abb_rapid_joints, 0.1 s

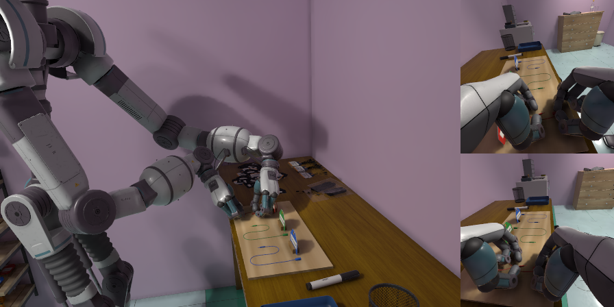R joints 25 2 -56 87 -31 -107 149, 563 59 8, 57 3 -82, 1 -100 -4, 0, tips 25 46 133, 27 67 136, 9 56 78. L joints 39 21 -36 70 76 -79 -45, 613 64 6, -39 -13 -91, -33 94 1, 1, tips 25 -42 132, 27 -75 135, 9 -54 92. Torso joints 564. Base. Camera 622 -949 535, -8 96 -28, 99 6 -8
T_ROB_R: MoveAbsJ [25.1,1.8,-56.4,87.5,-31.5,-107.0,148.9], vmax, fine, tool0;
T_ROB_R: g_MoveTo 0.0;
T_ROB_R: Set_thumb [24.7,46.5,133.5];
T_ROB_R: Set_index [27.4,67.1,136.2];
T_ROB_R: Set_middle [9.0,56.3,78.2];
T_ROB_L: MoveAbsJ [39.4,20.9,-36.3,69.5,76.2,-78.8,-44.7], vmax, fine, tool0;
T_ROB_L: g_MoveTo 1.4;
T_ROB_L: Set_thumb [24.8,-42.3,132.5];
T_ROB_L: Set_index [26.7,-74.6,134.9];
T_ROB_L: Set_middle [9.0,-53.6,92.0];
Set_torso [564.1];
Set_base [0.0,0.0,0.0];

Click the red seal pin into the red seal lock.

T_ROB_R: MoveAbsJ [25.1,1.7,-56.4,87.3,-31.5,-106.9,149.0], vmax, fine, tool0;
T_ROB_R: Set_thumb [25.6,54.9,129.5];
T_ROB_R: Set_index [29.3,58.3,131.3];
T_ROB_R: Set_middle [9.0,56.3,78.1];
T_ROB_L: MoveAbsJ [39.2,21.2,-36.3,69.6,76.3,-78.9,-44.9], vmax, fine, tool0;
T_ROB_L: g_MoveTo 9.1;
T_ROB_L: Set_thumb [22.8,-36.3,134.5];
T_ROB_L: Set_index [26.2,-77.0,135.3];
T_ROB_L: Set_middle [8.0,-54.9,92.5];
Set_base [0.0,-0.2,0.0];
